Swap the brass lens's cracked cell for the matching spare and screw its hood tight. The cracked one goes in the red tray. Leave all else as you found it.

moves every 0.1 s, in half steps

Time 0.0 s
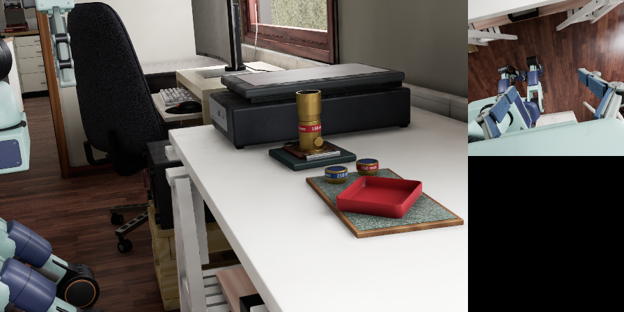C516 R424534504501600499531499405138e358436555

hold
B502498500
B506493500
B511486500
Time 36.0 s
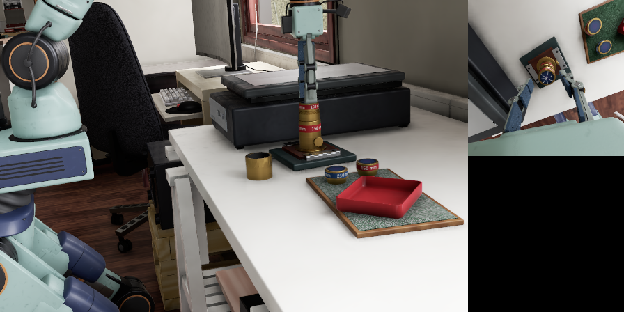C516 R536557570500600500505500400066e460457539

R500526500
hold
R500504500
hold
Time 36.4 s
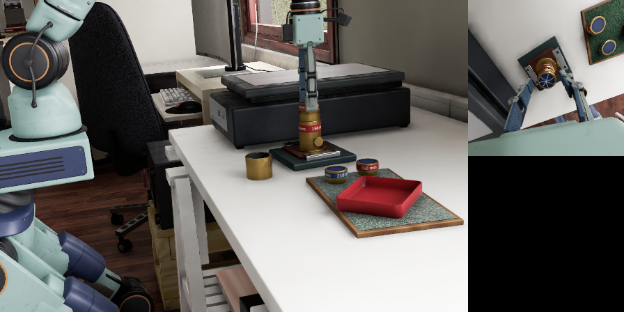C516 R536561570500600500505500400066e461458539

R500500500500500500472
hold
hold
hold
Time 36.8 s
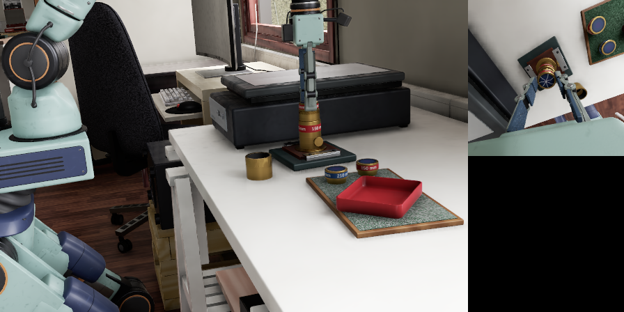C516 R536561570500600500505500400042e461458539

hold
hold
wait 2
R499488502
R500476500
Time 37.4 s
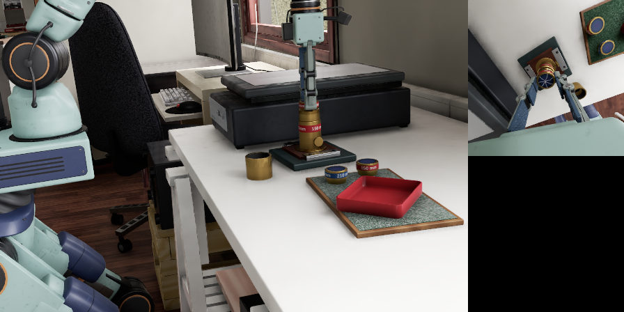C516 R536560570500600500505500400041e461458539

R502470488
R507474470
R513482443
R516488421e499498461
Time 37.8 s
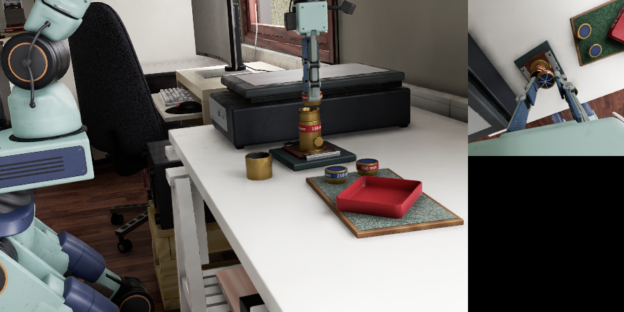C516 R538555561500600500505500400041e459456537

R520494405
R522498399
R523504398
R522508399
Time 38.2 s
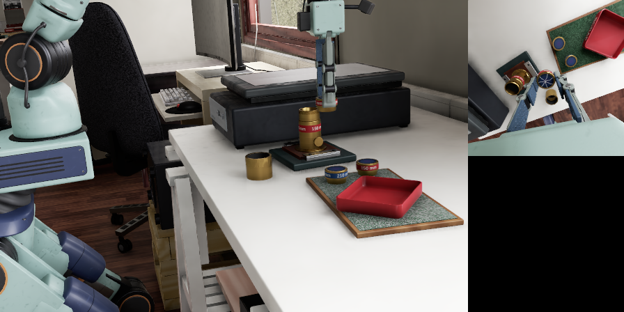C516 R542555542500600500505500400041e460457528

R522510399
R522512401
R522514399
R522518399
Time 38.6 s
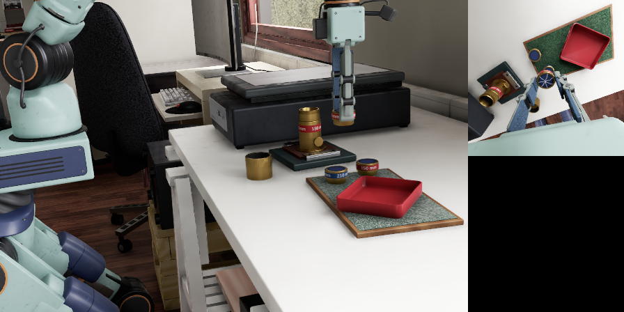C516 R547557520500600500505500400041e463461519

R522522401
R521528403
R521534403
R521540410
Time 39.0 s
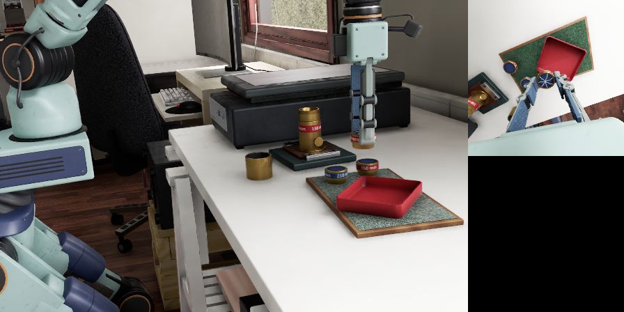C516 R552565496499600500505500400041e468469510

R518546423
R513548443
R508542467
R505532487
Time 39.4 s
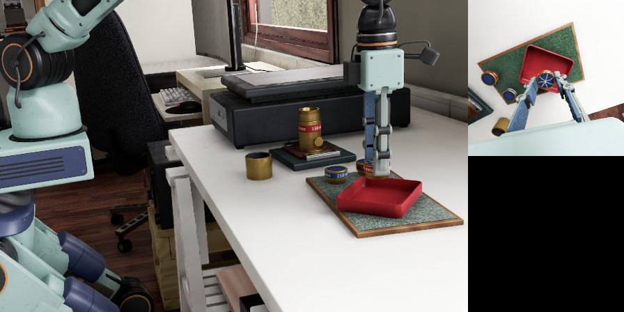C516 R554574485500600500505500400041e472478504

R501518496
hold
hold
hold
hold
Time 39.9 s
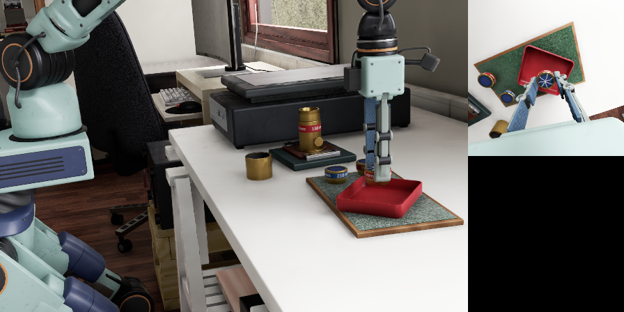C516 R555576485500600499505499400041e473479504

R500512504
R502524507e503510491
R502534507e506514489
R499534502e507514494
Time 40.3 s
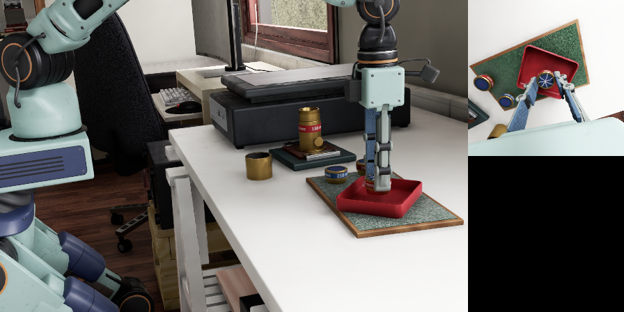C516 R555581486500600500505500400041e474481503

R500528500e505510498
R500520500e504508500
Re503504499
hold
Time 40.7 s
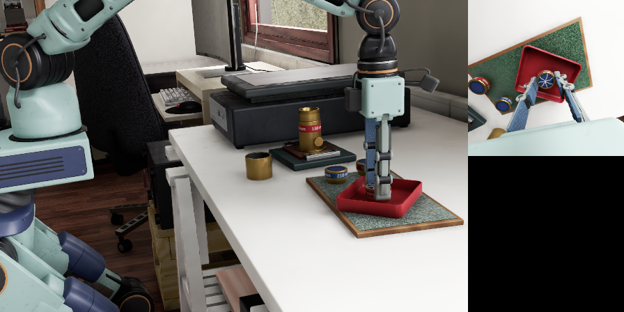C516 R555584486500600500505500400041e475482502

R500504500502500501500
hold
hold
R500500500
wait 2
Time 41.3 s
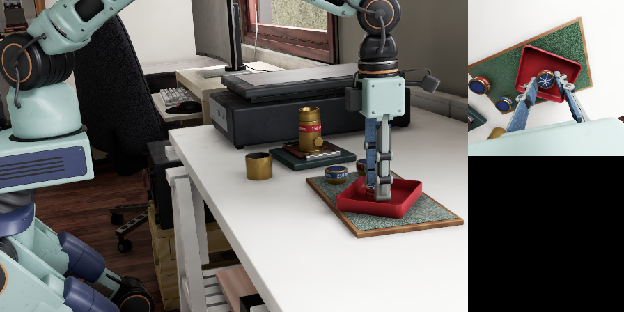C516 R555584486500600500505500400041e475483502

hold
R500500500500500500510
R500500500500500500509
hold
hold
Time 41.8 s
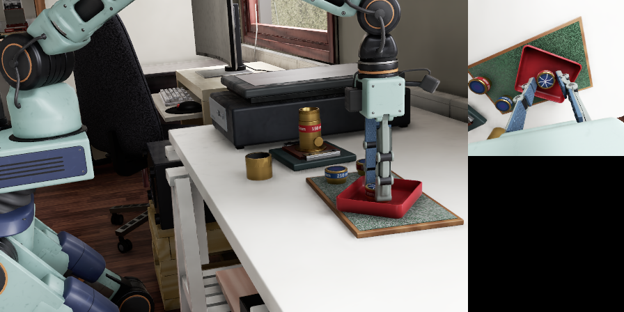C516 R555584486500600500505500400051e475483502

hold
R500492500
R499482502
R501472509
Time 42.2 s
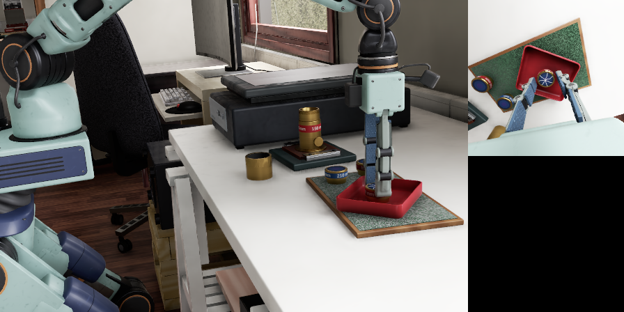C516 R555582486500600500505500400051e474482502

R502468518500500500507
R504472540
R505480562
R509488580
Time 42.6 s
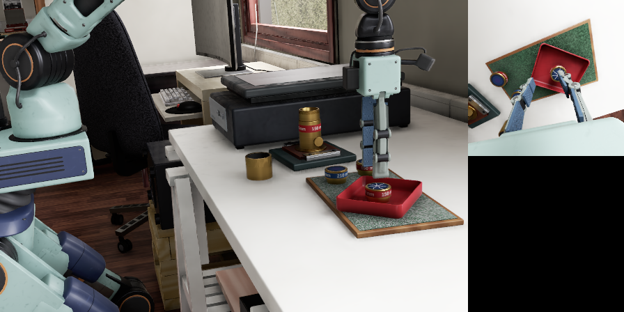C516 R556577497500600500505500400058e474478506

R511490591
R510494595
R510500595
R510506589
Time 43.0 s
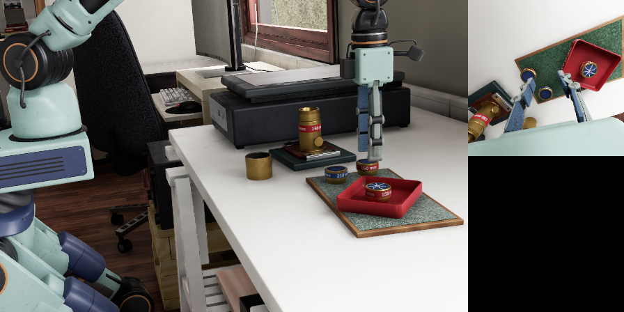C516 R558575515500600500505500400058e475476516

R507510573
R506514553
R503516531
R501512513
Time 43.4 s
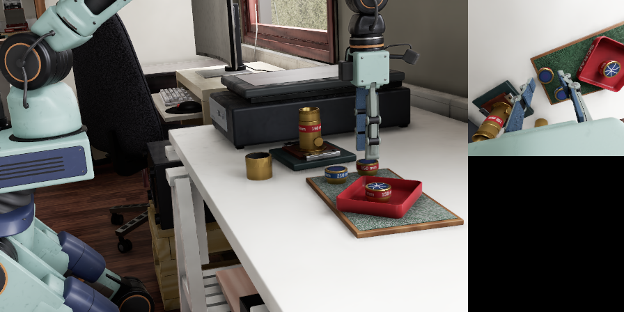C516 R559578527500600500505500400058e477477522

hold
R500500500
hold
hold
R500514500
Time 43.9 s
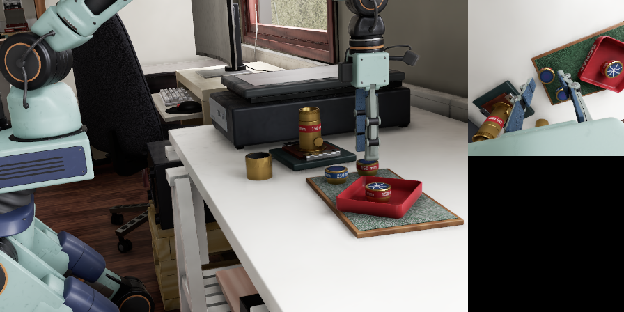C516 R559579528500600500505500400058e477478522

R500526500
R500532500
R500528500
R500518500
